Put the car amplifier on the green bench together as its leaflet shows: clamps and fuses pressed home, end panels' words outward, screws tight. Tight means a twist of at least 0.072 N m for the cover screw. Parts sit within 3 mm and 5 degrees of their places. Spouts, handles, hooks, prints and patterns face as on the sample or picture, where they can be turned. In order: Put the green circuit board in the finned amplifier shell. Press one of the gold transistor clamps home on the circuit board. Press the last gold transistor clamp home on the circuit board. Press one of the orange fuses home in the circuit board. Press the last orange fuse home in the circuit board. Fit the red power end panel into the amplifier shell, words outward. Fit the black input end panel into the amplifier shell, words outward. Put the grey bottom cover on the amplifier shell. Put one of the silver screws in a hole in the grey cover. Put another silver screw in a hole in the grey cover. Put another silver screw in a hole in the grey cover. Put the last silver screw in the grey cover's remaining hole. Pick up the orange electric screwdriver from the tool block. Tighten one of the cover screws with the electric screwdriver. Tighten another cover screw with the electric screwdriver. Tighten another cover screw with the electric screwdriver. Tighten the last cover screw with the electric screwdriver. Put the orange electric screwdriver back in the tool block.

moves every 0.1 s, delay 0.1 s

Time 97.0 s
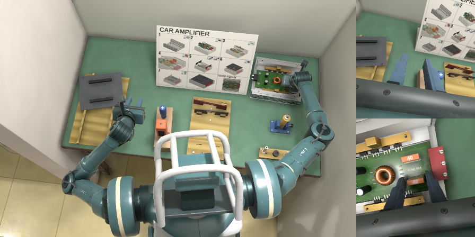C569 R619878431505594534599501484038e615801342 L449813384511558581599500487030e396829305

hold
R500498500
R500494500
R500489500500501500500
R498486499
R493485498500504500500
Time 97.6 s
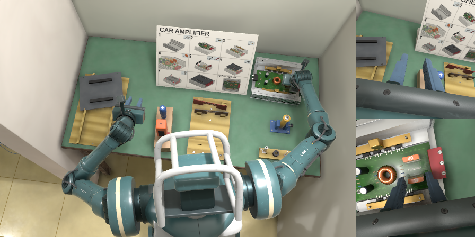C569 R619875431505594534598501483038e616800341 L449813384511558581599500487030e396829305

R487485497500507500484
R478487495501511500500
R472489494501515499500
R467491493501518499500
R465492492501519500500
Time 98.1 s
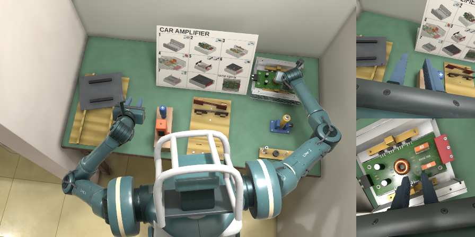C569 R610868429511594533594500467022e619797339 L449813384511558581599500487030e396829305

R464494490500519500500
R464495490500519500500e490500513
R464496491501519499500
R464496491501520499500
R464497490500520500500
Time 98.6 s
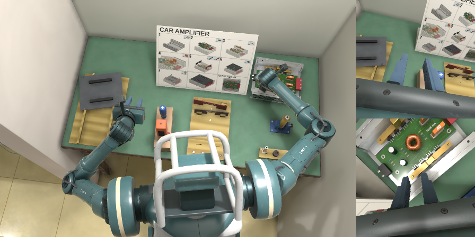C569 R589864423524593528575500434022e615797344 L449813384511558581599500487030e396829305

R464497490500519500500
R464498490501519499500
R463499490501519499500
R464500490500519500500
R464501489500519500500
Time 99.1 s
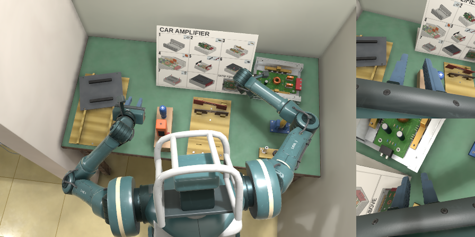C569 R570863417534592518547500412022e604801352 L449813384511558581599500487030e396829305

R464501489500519499500
R464502489500519499500
R463502490500519499500
R463503489500520499500
R462504489500520499500
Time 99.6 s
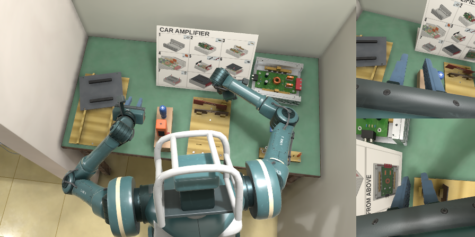C569 R552864411539592506517500401022e588806359 L449813384511558581599500487030e396829305

R464505489500518499500
R468504490500516500500
R473504491500514500500
R480503494500510499500
R487502497500507500500
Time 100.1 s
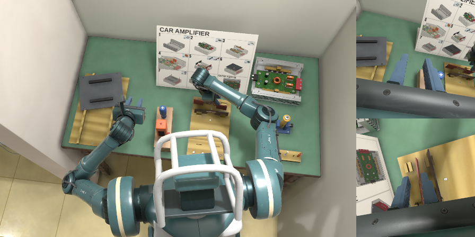C569 R534866405540591493484499401022e571810362 L449813384511558581599500487030e396829305

R494500499
hold
hold
hold
R500507501499500500500
R500514502498499500500
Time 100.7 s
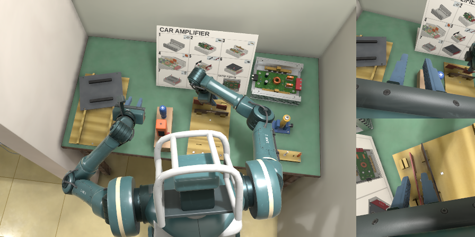C569 R531866404539591491478499402022e568810362 L449813384511558581599500487030e396829305

R500520501
R500521501499500501500
R500518500
R500512500
R500506500
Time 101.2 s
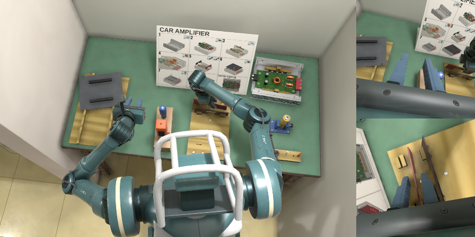C569 R531874405539591488478497402022e564813361 L449813384511558581599500487030e396829305

hold
hold
R500500500500500500478
hold
hold
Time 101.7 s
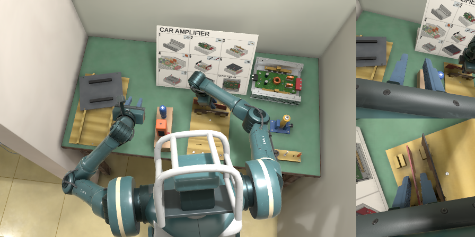C569 R531877405539592488478497402019e564814361 L449813384511558581599500487030e396829305

hold
hold
hold
R500499500
R500497500
R500493501
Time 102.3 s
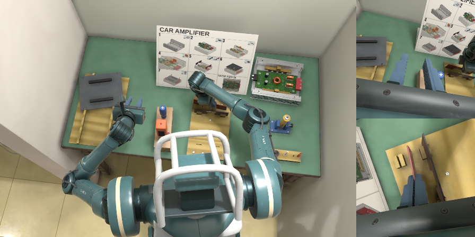C569 R531877405539592488478497402001e564814361 L449813384511558581599500487030e396829305

R500488501
R501483501500499500500
R506481502500497500500
R512480504500495500500
R520482507501492500500
